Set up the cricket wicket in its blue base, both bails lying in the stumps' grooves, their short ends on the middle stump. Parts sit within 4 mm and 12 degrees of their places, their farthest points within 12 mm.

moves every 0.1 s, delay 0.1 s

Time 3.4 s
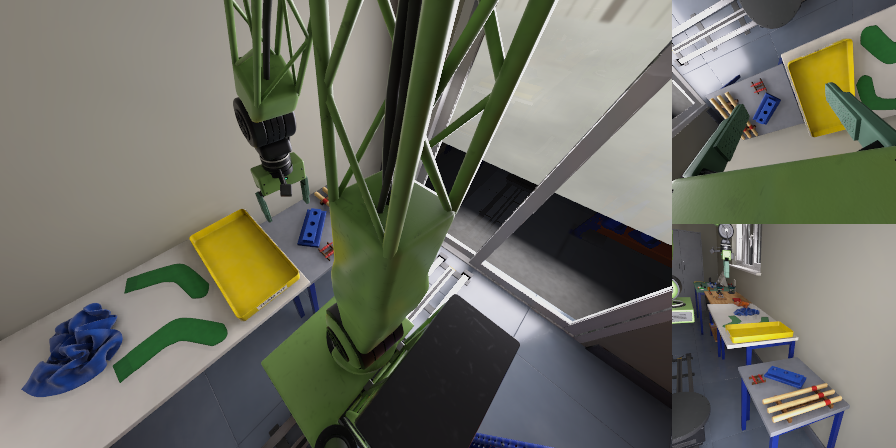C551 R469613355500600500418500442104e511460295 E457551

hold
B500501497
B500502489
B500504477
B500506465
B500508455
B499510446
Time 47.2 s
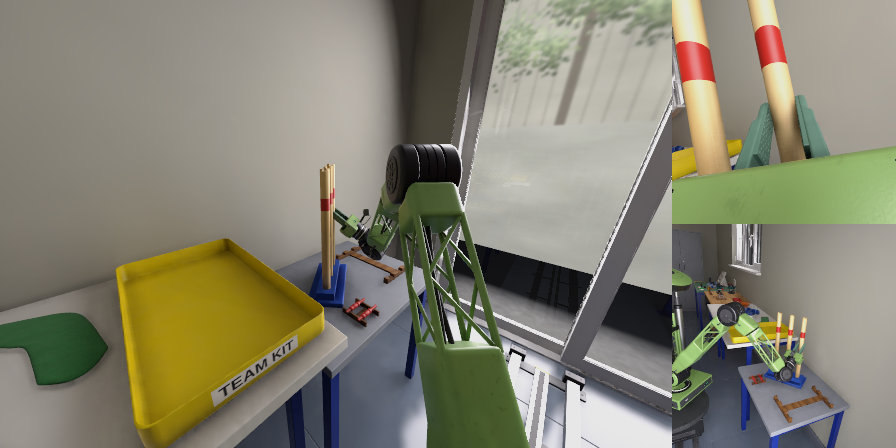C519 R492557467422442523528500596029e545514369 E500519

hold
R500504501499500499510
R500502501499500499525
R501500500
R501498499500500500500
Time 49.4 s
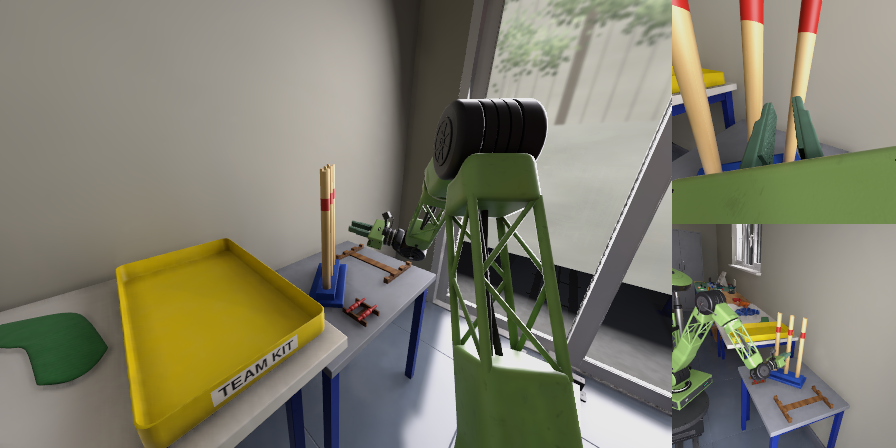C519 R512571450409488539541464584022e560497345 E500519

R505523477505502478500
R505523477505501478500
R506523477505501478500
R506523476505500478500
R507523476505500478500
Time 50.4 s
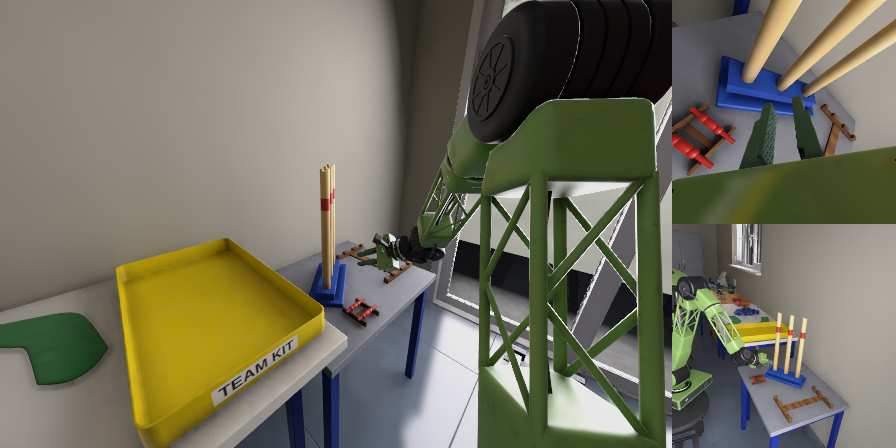C519 R520597423428553545493430571022e556481313 E500519

R508522475502494478500
R509522475501494478500
R509521475500494478500
R509521474500493479500
R509521473499492480500
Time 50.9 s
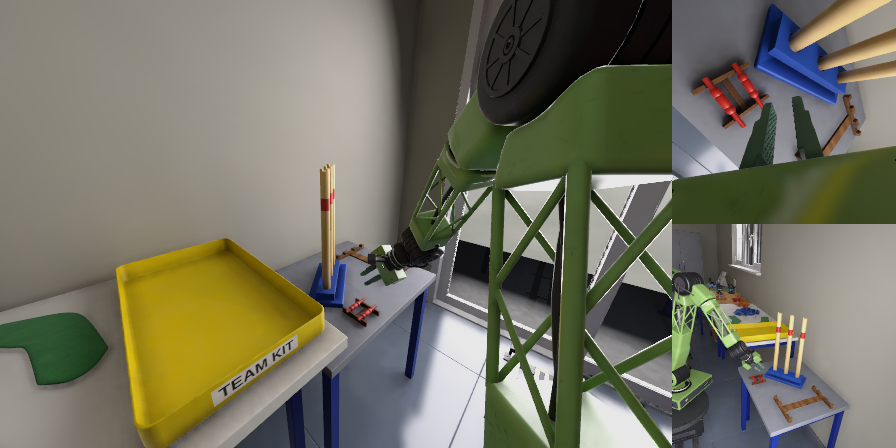C519 R524608411447575540462437567022e553479304 E500519

R510522472499493482500
R509523471499495486500
R506518476499497492500
R504512484
R502506492
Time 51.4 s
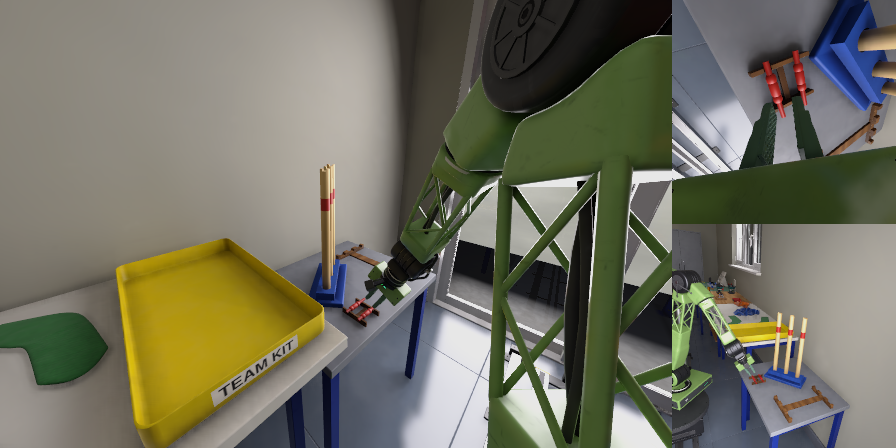C519 R528619397465587535439451562022e550477298 E500519

hold
hold
hold
R498505502
R496510504
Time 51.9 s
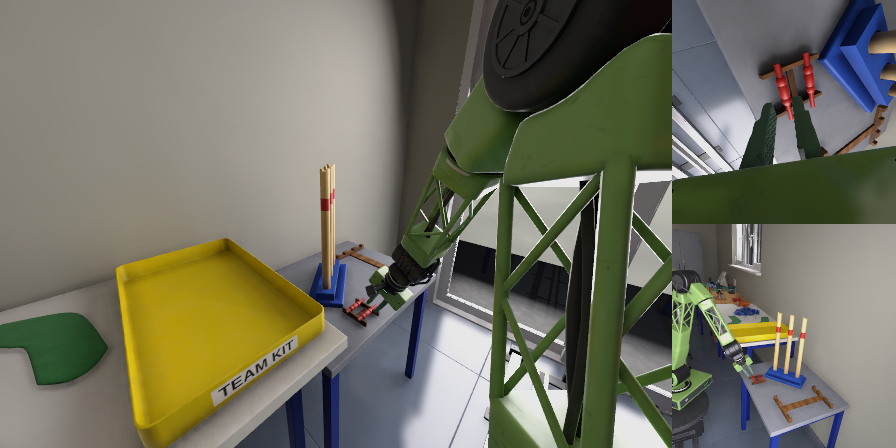C519 R529621395466587535438451562022e550477299 E500519

R494517507
R492520508
R492520507
R494514505
R496510504
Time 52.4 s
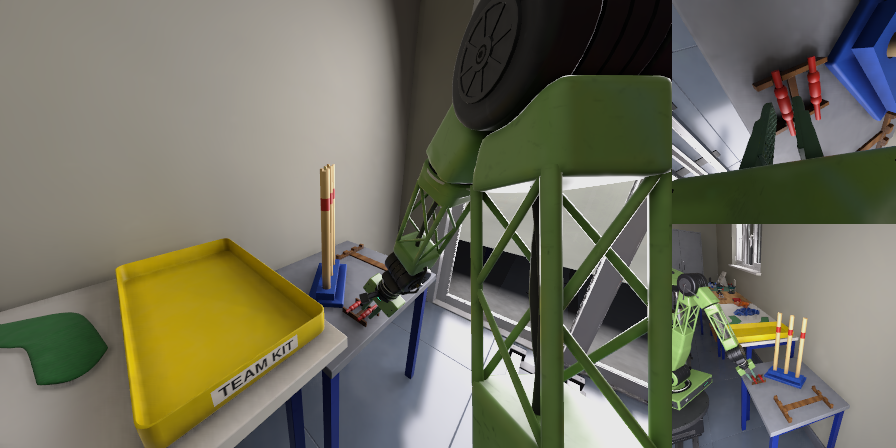C519 R525630398466587534438452562022e549480309 E500519

R497508504
hold
hold
hold
R500501500500500500478
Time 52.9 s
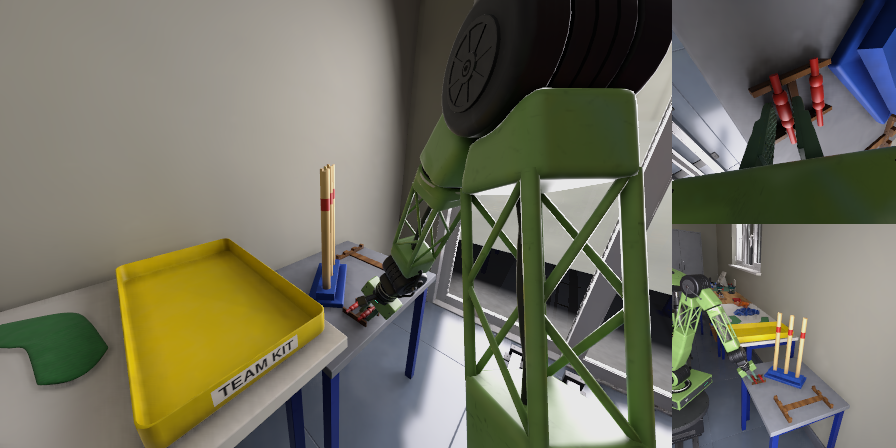C519 R524632400466587534438451562022e548481313 E500519

hold
R500500500
hold
hold
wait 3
R500493500
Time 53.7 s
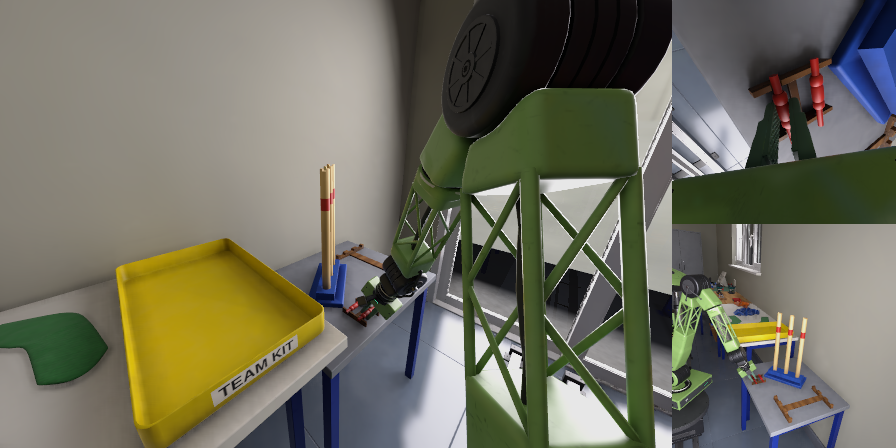C519 R524633400466587534438451562014e548481313 E500519

R500484500
R499472502
R497462505500499500500
R494455510500496500500
R491451515499493501500
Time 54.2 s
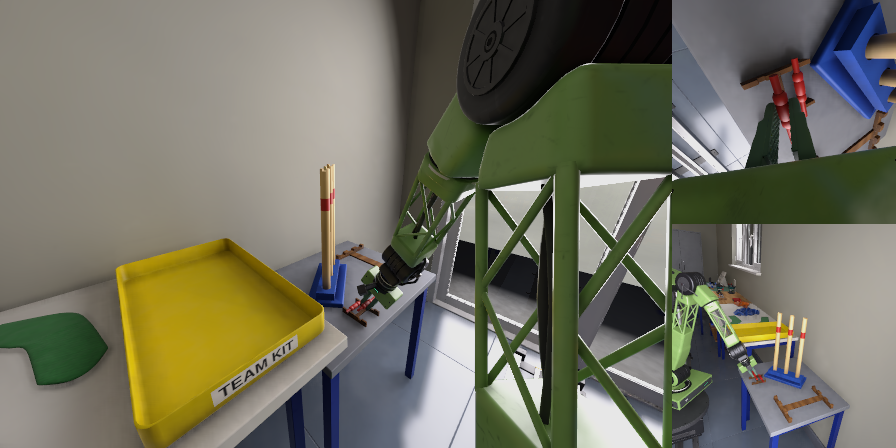C519 R523619401465587534438452561014e548478301 E500519

R490450518499492501500
R489450518500491501500
R488451519500490501500
R489451520500490501500
R489450520501491501500
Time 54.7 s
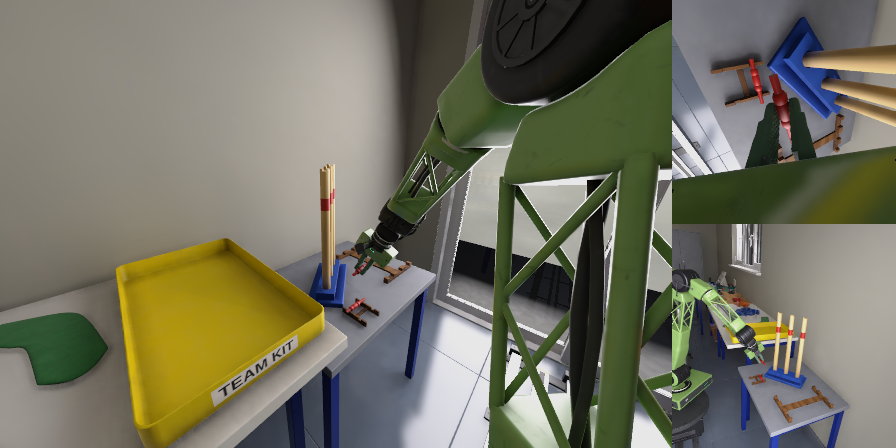C519 R518594410460588528430452552014e548476295 E500519

R488450519501491502500
R488450519500490502500
R489451519500490502500
R488451519501490502500
R488451520501490503500
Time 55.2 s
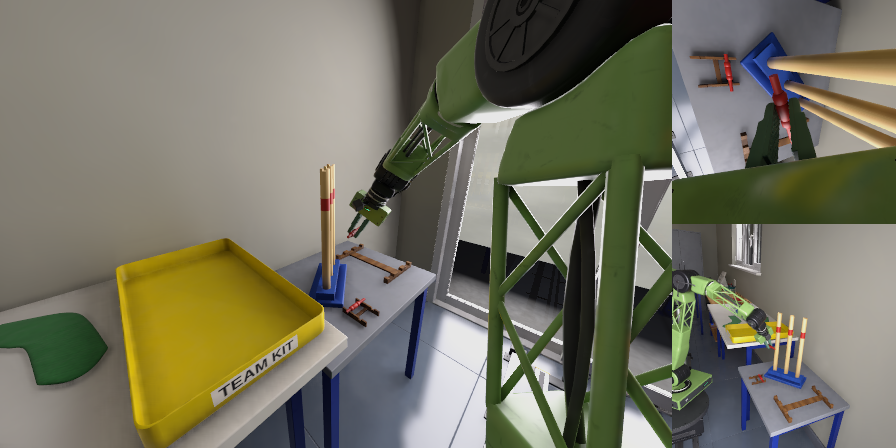C519 R512564421454587520422450537014e547477298 E500519

R488451520501490503500
R488450520501491503500
R488450519501491503500
R488452520501490503500
R487451520501490503500
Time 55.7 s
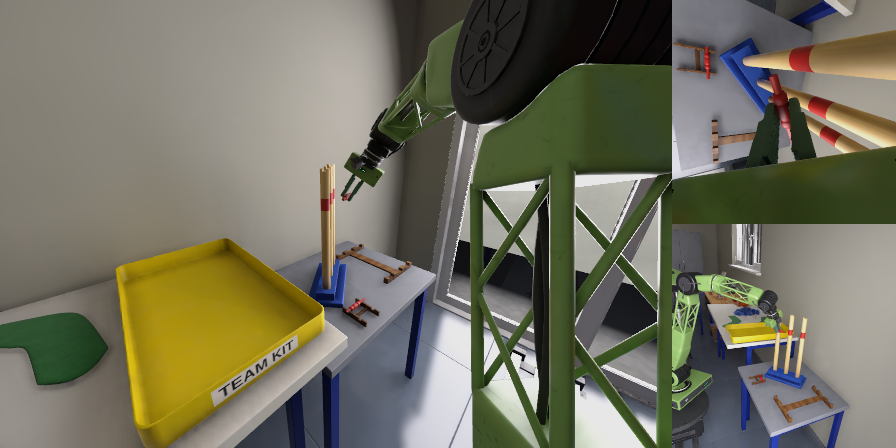C519 R507540430449585513419447524014e547479307 E500519

R487452522501491503500
R485456526501492503500
R482464532501493503500
R480480537501495503500
R481494537501497502500
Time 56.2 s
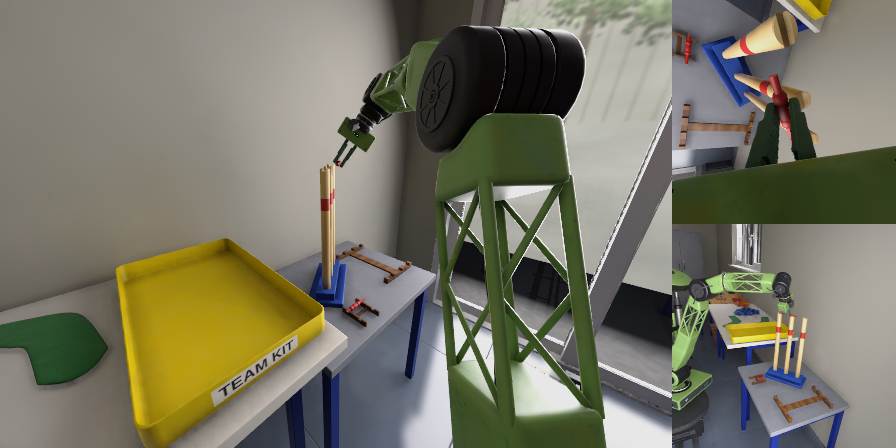C519 R500515443445583506418444510014e544487326 E500519

R484503530
R489506519
R494504509
hold
hold
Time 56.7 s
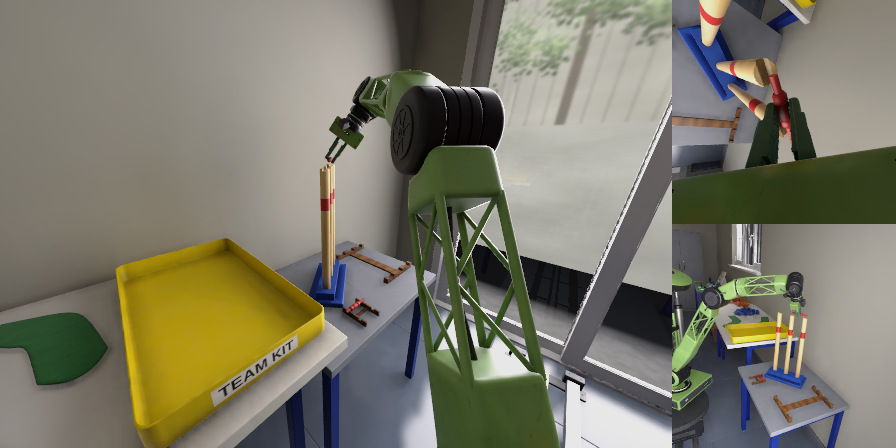C519 R493515456443582505418443508014e541495342 E500519

hold
R500504501
R501508501
R501510500
R500509499
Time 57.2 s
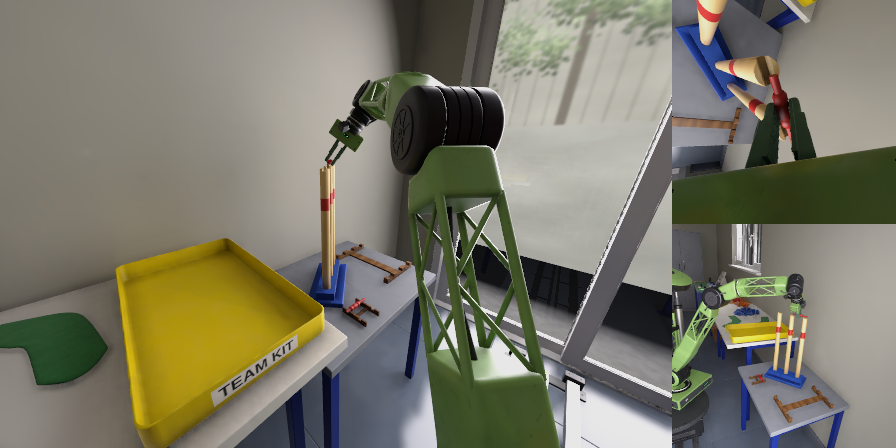C519 R493517456443582505418443508014e541494342 E500519

R499507500
R500506500
hold
hold
hold
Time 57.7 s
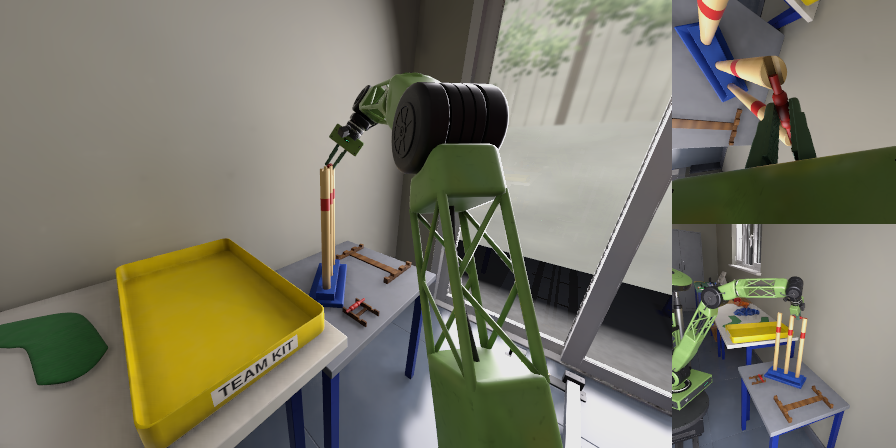C519 R493520456443582505418443508014e541494340 E500519

R500500500500500500518
hold
hold
hold
hold
hold
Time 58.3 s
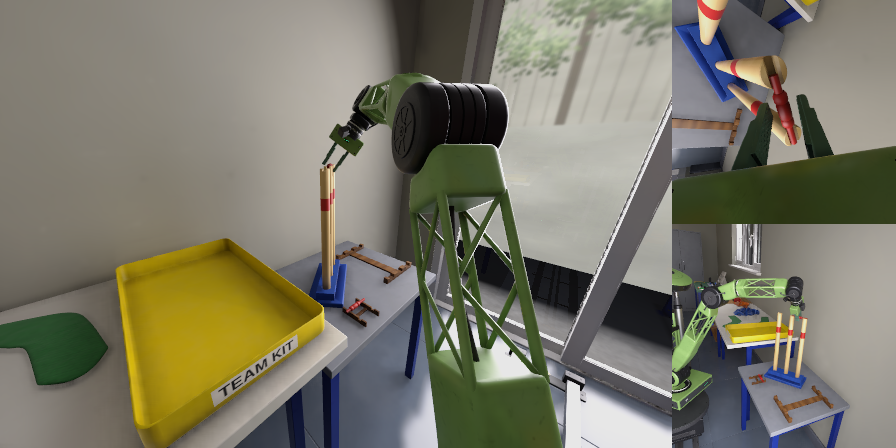C519 R493520456443582505418443508032e541494340 E500519

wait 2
R503495500
R508489499500500500490
R516481495
R522478489
R525490478500502500500
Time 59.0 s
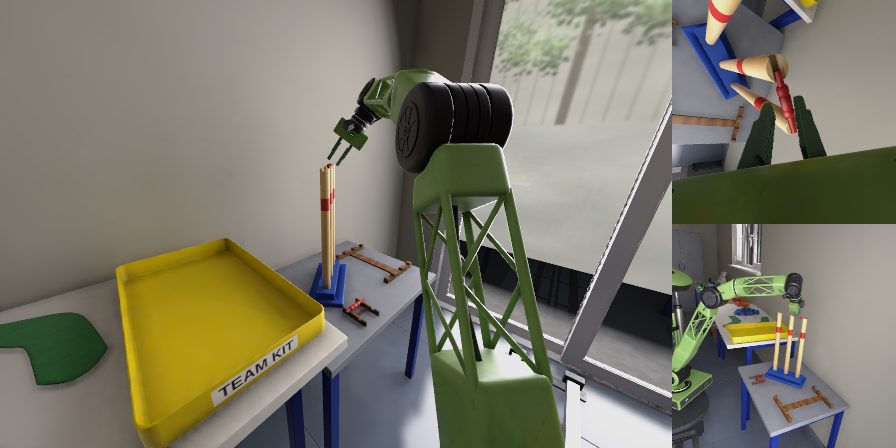C519 R498514454443582505418443508022e543494340 E500519

R523508470499505499500
R517526470499507498500
R512541476499508497500
R509548479499509497500
R507548481499510497500
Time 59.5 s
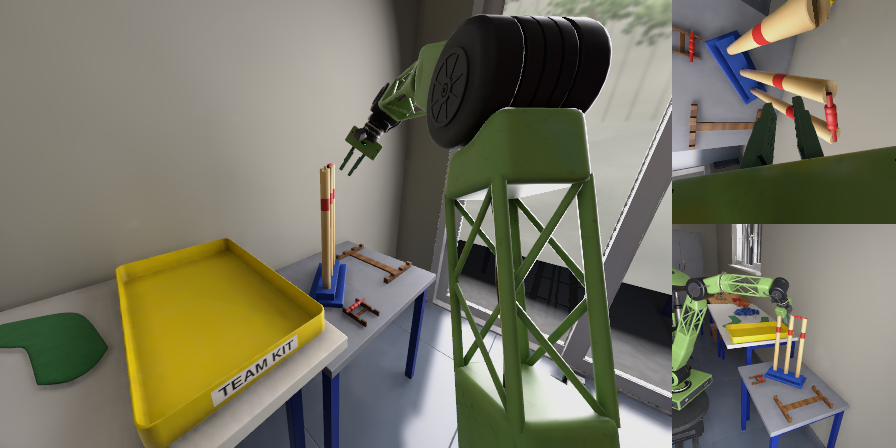C519 R507526441446583510419445518022e547484321 E500519

R507548482499510497500
R507548481499510498500
R507549481499509498500
R507548481499509498500
R507548482499510498500
